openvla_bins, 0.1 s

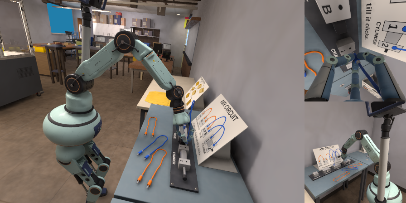R 178 201 760, 24 97 2, 61 -14 -78, 9, tips 0 -11 145, 12 7 146, -11 7 146. Base. Camera 572, 10 -91 -41

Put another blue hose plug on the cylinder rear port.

128 128 128 128 128 128 0 128 128 128 128 128 128 128 128 128 128 128 128
